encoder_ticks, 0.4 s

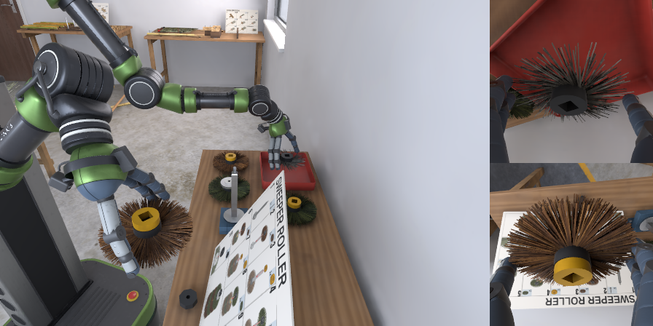R joints -17 11 120 -40 -103 -104, 561 -140 273, 35 13 -93, -34 94 0, 126, tips 0 -76 145, 12 75 146, -12 75 146. L joints 24 25 65 -21 -50 -116, 673 474 73, 36 -12 -93, 32 95 0, 126, tips 0 73 144, 12 -77 145, -12 -76 145. Torso joints 703. Base. Camera 802 -397 601, -26 80 -54, 94 33 3
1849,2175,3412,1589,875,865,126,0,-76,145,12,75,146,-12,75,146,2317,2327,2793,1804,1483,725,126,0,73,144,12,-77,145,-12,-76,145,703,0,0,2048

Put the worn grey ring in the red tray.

1849,2175,3412,1589,875,865,119,0,-57,151,12,64,150,-12,57,152,2321,2333,2755,1798,1515,734,117,0,52,149,12,-60,150,-12,-61,150,703,0,0,2048
